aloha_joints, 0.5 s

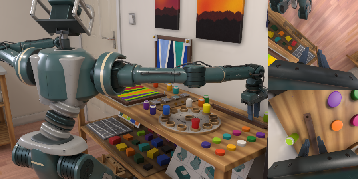R joints 102 81 -109 44 97 -79 -94, 359 -745 39, 9 -6 -99, -82 56 -11, 27. L joints 113 74 -101 126 102 -96 51, 347 299 123, 0 0 -100, 1 100 0, 30. Torso joints 262. Base. Camera -944 -795 541, 86 42 -29, 43 -90 -3
[1.979, 1.288, -1.754, 2.193, 1.788, -1.678, 0.899, 0.27, 1.780, 1.422, -1.910, 0.772, 1.696, -1.386, -1.632, 0.25, 0.262, 0.000, 0.000, 0.000]

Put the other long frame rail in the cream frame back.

[1.979, 1.287, -1.754, 2.192, 1.788, -1.678, 0.899, 0.27, 1.725, 1.407, -1.917, 0.751, 1.739, -1.343, -1.643, 0.00, 0.262, 0.000, 0.000, 0.000]
